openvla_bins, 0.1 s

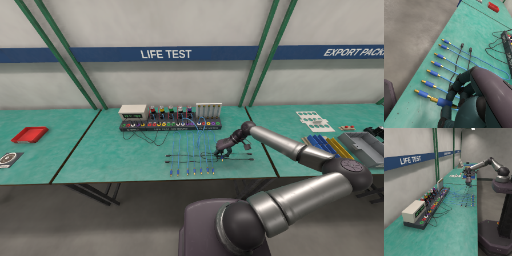R 176 175 770, -1 81 58, -100 -3 2, 1, tips 18 34 106, 19 56 107, 7 45 62, -10 43 56, -22 42 51. Base. Camera 786, 0 -67 -74

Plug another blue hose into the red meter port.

126 122 130 136 136 135 0 128 128 128 128 128 128 128 128 128 128 128 128 128 128 128 128 128 128
